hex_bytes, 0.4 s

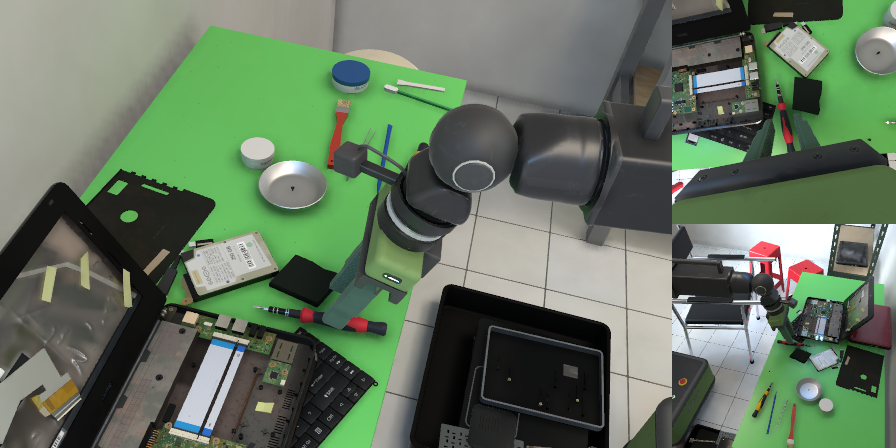R 44 625 467, -37 93 6, 17 0 99, 34. Camera 674, 5 73 68, 100 -6 0

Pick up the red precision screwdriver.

78E7FF922800800800B04
